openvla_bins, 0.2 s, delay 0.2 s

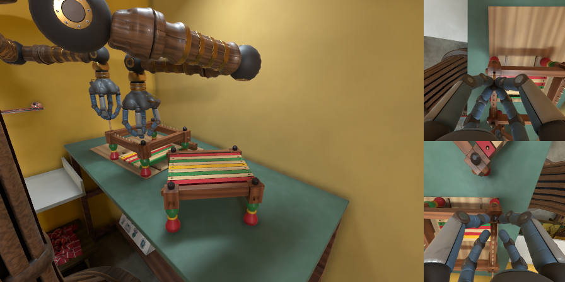R -299 -37 887, -3 93 37, -98 3 -18, 36, tips 0 -28 179, 28 0 179, 0 28 179, -28 0 179. L -513 -126 1023, -3 93 36, -17 -36 92, 15, tips 0 16 178, 17 0 178, 0 -19 178, -17 0 178. Base. Camera 517, 3 -93 -37

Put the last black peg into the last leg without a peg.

128 128 128 128 128 128 47 128 128 128 128 128 128 128 128 128 128 128 128 128 131 129 128 128 128 0 128 128 128 128 128 128 128 128 128 128 128 128 128 128 128
